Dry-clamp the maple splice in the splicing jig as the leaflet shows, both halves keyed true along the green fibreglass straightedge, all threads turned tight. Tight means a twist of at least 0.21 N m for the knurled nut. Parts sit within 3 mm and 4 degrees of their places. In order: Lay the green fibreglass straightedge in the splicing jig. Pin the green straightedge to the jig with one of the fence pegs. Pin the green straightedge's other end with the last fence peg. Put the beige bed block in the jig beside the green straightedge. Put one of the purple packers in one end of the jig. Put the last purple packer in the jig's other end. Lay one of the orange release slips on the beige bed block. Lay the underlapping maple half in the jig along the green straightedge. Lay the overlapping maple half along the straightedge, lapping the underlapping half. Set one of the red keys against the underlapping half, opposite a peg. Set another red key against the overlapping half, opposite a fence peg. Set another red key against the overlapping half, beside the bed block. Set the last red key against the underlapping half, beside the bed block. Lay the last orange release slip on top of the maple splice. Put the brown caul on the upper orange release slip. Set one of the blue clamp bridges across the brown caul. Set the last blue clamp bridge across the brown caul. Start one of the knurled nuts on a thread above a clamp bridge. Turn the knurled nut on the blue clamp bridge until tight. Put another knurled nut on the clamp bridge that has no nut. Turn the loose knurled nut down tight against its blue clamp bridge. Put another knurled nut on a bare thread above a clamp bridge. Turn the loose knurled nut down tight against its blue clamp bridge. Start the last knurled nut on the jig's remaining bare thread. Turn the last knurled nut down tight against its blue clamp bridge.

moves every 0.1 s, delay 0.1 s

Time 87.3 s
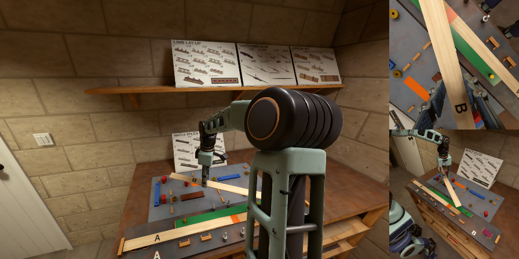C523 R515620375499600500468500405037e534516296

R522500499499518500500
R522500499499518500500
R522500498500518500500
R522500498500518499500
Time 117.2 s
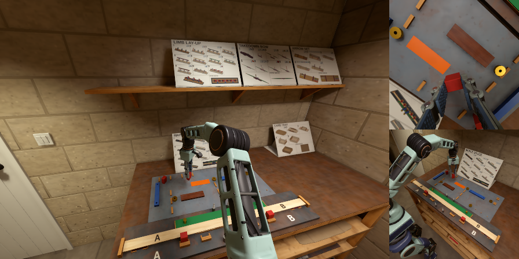C523 R493640411499600501459500409029e526544333

R542497469499514500500
R543500468499514500500e521476473
R543499469499514500500e518479473
R544500468499515499500e514481473
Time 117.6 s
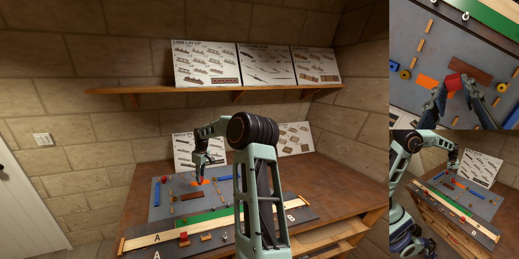C523 R511637397499600501440500420029e535531321

R542500468499515499500
R542499469499514500500
R543499469499514500500
R543500468499515500500
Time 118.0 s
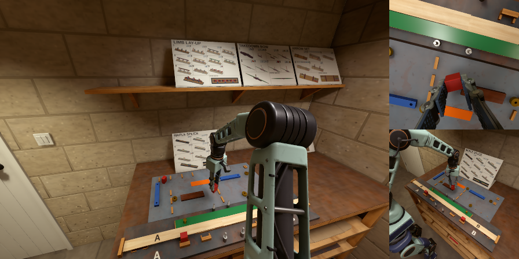C523 R530637383499600501424500435029e540523308

R542500469499515499500
R542499469499514499500
R542500469500514500500
R543500468500514500500
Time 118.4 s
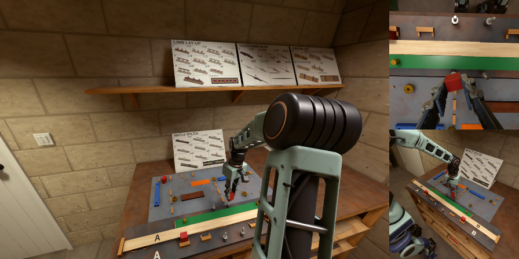C523 R549637370500600500412500453029e543517297

R541502470499514499500
R535512475499512499500
R528522480499510499500
R516525488
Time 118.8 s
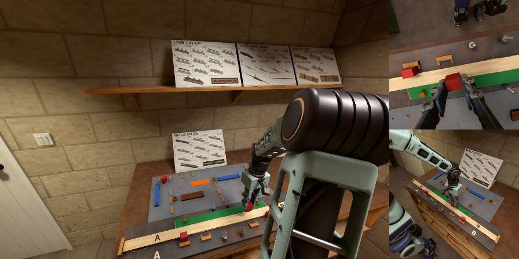C523 R566639357500600501404500473029e545515291

R506521495500502500500
R501513498
R500504500
hold
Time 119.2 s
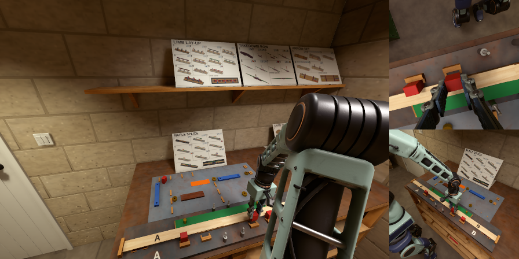C523 R571648353499600500402500478029e549517294

hold
R500505501
R500511501501499500500
R501512501
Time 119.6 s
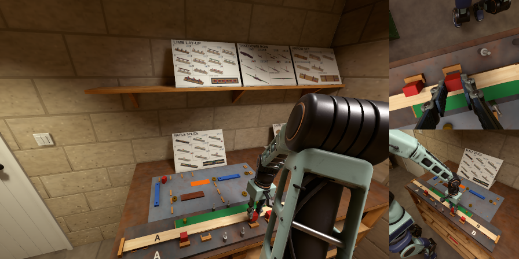C523 R570649353500600500403500478029e549518294

R501510500
R500509500
R499509500
R499506500
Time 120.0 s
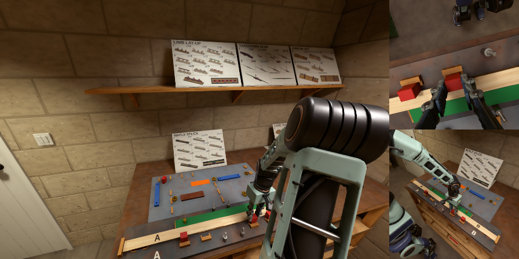C523 R571654353500600501403500477029e551519297

hold
hold
R500502500500500500517
hold
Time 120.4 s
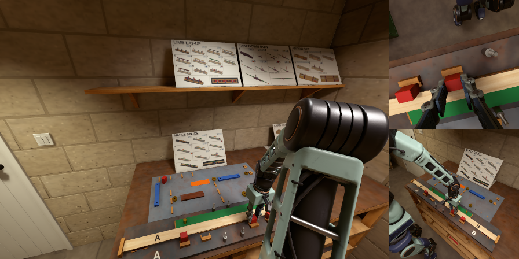C523 R571655354500600501403500477029e551520298

hold
hold
R499493500
R498483501
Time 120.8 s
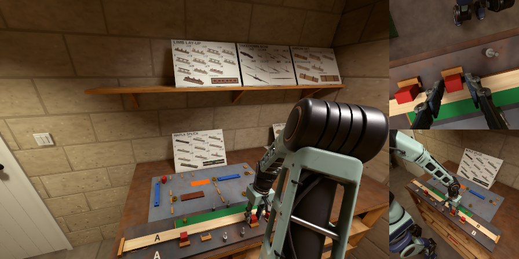C523 R571656353500600501403500477046e551520298

R491476505500498500500
R479475512500495500500
R468480519500492500500
R460491522499491500500
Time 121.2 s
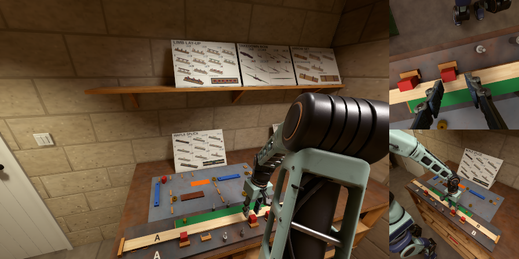C523 R566647356500600501404500474046e546517294

R456498524499490500500
R456501525500489500500
R455500526500489500500e495507517
R455500525500489500500
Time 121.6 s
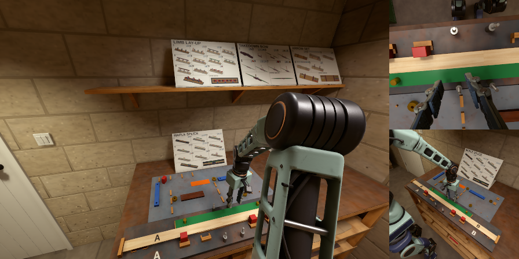C523 R548644366500600500409500459046e542518299

R455500525500489501500
R455500525501489501500
R455500525501489500500
R455500525500489500500
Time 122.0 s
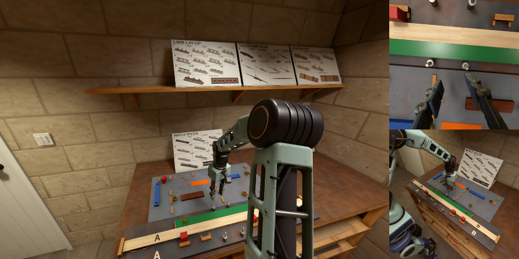C523 R527644378500600500417500444046e538522307

R454500525500489500500
R455500526501489501500
R454500525501490501500
R455500525500490500500
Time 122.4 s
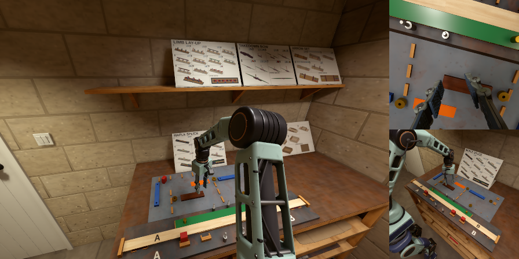C523 R508644389500600500427500431046e532528318

R455500525500489500500
R455501526501489500500
R454500526501489500500
R453500525501489501500
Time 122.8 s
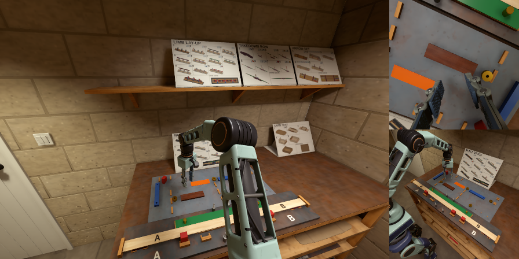C523 R488644400501600500439500421046e523538328

R454500525501489501500
R454500526501489500500
R455500525501489500500
R459501523501490500500
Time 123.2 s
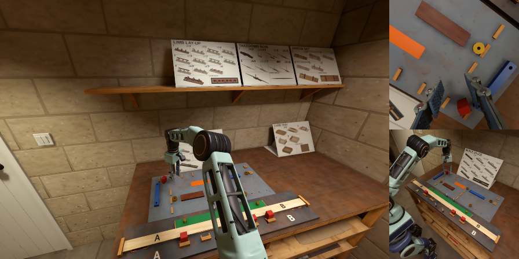C523 R468644411500600499453500411046e510553338

R464500521501492501500
R473500516501494501500
R482500510501496500500
R492500505501498500500
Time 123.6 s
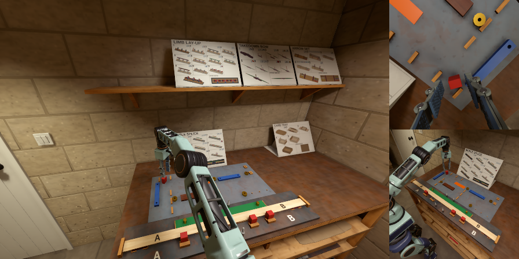C523 R452644419500600499465499406046e495573342

hold
hold
hold
hold
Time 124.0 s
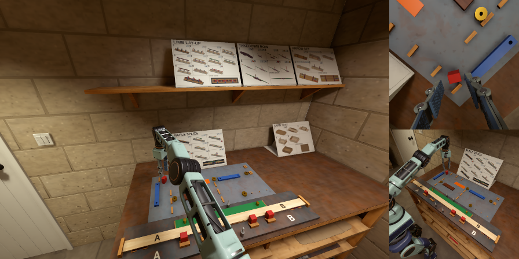C523 R450644420500600500467500406046e491579342

R500511500
R499521501500501501500
R499524501
R499522500
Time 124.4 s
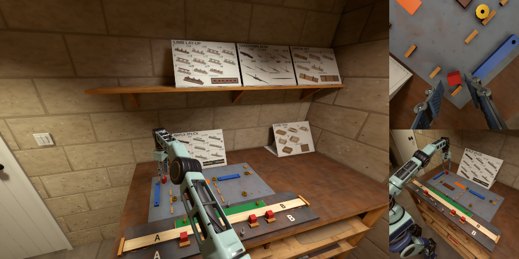C523 R450648420500600500466500406046e492579343

R500518500
R500516500
R500509501
R500502500
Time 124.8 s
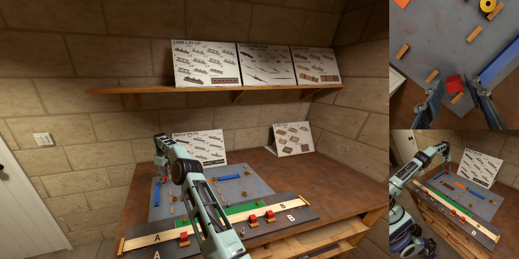C523 R450657421499600500466500406046e493581344

hold
hold
R500500500500500500472
hold
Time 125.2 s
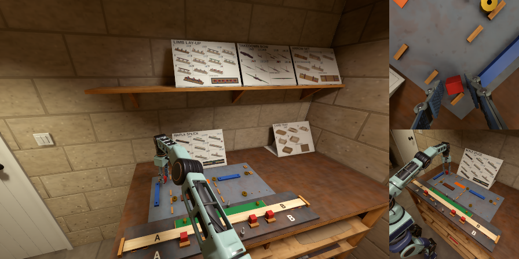C523 R450657421499600500466500406046e493581344

hold
hold
hold
hold
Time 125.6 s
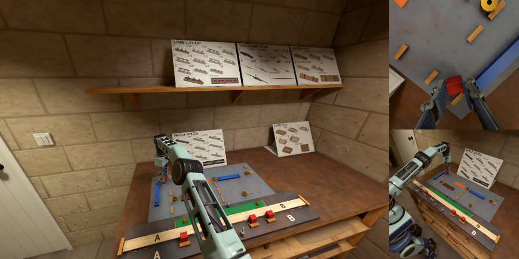C523 R450657421499600500466500406029e493581344

R500498500
R501488498500501500500
R504479495500502500500
R511479487500505500500
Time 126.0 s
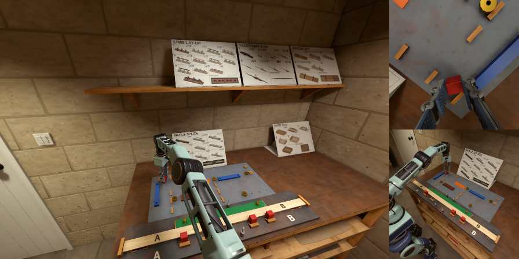C523 R450656420499600500465500406029e493579343

R518485478500508500500
R524489469500510500500e534446487
R529493461499512500500e535448482
R533498457498514500500
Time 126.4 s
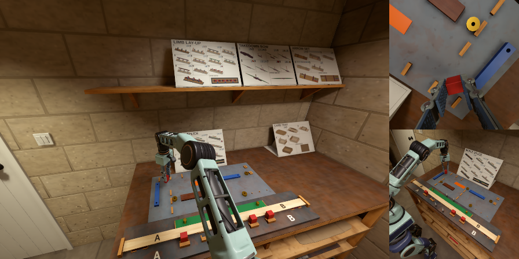C523 R457648412499600502455501411029e504558339

R533499456498515500500
R533498456498515499500
R534498455499515499500
R533498456499515500500
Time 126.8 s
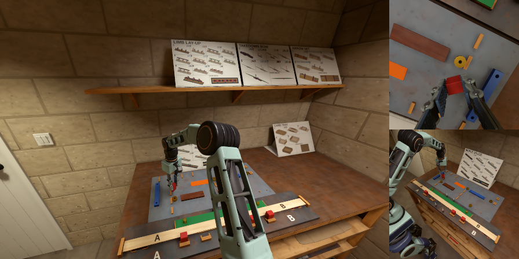C523 R471647393499600501437501423029e516538327

R533498457498515500500
R532498458498514499500
R532498458498515499500
R532498457499515499500
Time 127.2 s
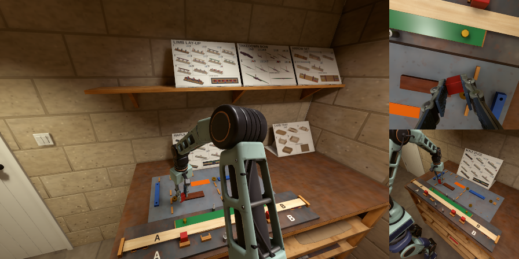C523 R485646374499600501421500439029e522524312

R533498457499514500500
R532498458499514500500
R532497458499515499500
R531498460499514499500
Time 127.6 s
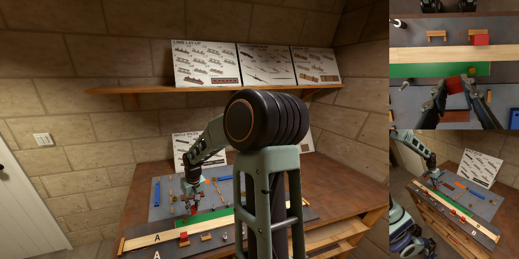C523 R499646355499600501409500458029e525515296

R527499465499512500500
R519503475498509500500
R511510484498505499500
R505511493499502499500
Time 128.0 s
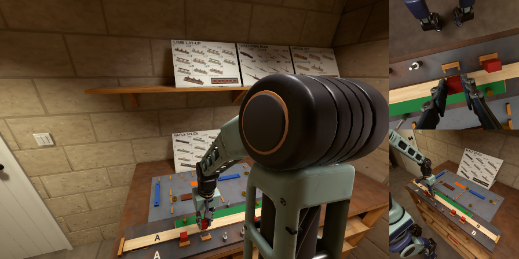C523 R511645340499600501403500476029e526511282

R502506498
hold
hold
hold
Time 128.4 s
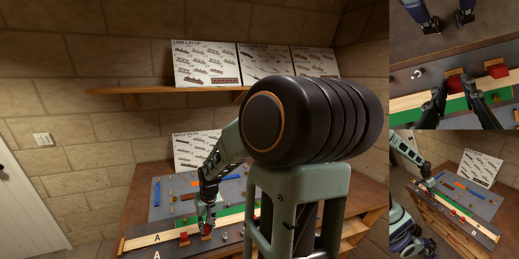C523 R512649338500600500403500477029e526511284

R498505502501500500500
R497511503
R498512502501500501500
R500510500
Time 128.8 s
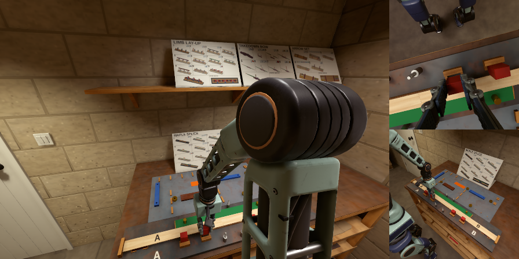C523 R512652339500600501403500477029e527512286

R501509499
R500510499
hold
R500502500
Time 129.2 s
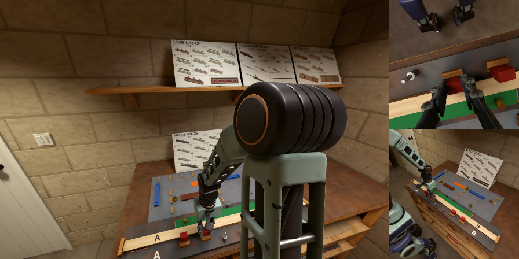C523 R512655339499600501403500477029e527513290

hold
hold
R500502500500500500525
hold
hold
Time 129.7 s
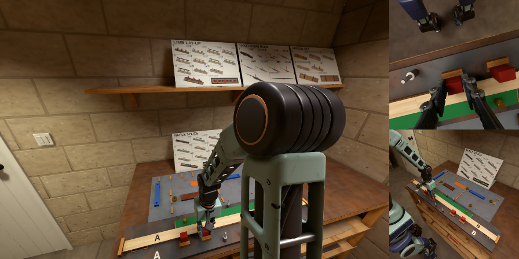C523 R512656339499600501403500477037e527513290

hold
hold
hold
R500494501
R500483502500501500500
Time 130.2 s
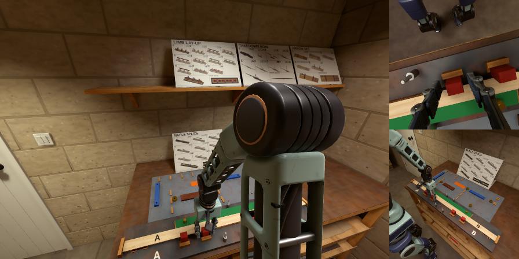C523 R512656339499600501403500477054e527513291

R500476511500506499500
R499476525500514498500
R498483538500521497500
R498493547501526496500
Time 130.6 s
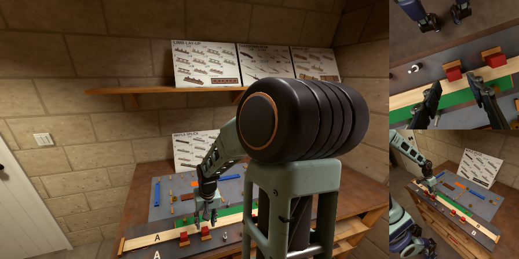C523 R512647345501600502401501488054e526512286

R498500551502528496500
R497502552503528496500e494516538
R497502553504529496500e492518536
R497501553505530496500e488520535
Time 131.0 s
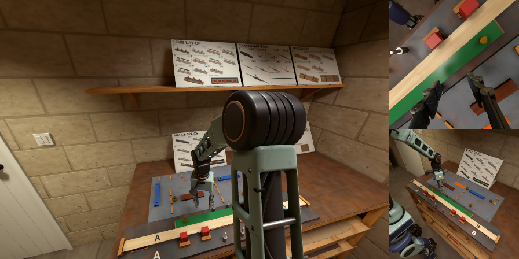C523 R511645365507600502404506528054e524517301

R497501553505529496500
R497501552506528496500
R498502552506528496500
R498502553507529496500
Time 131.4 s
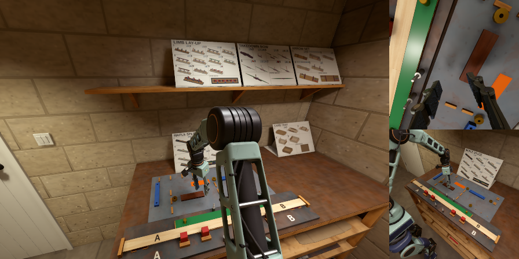C523 R510646389514599503427509567054e518527316

R497502552507528497500
R497501550507527497500
R498501542507522497500
R498501532506517498500
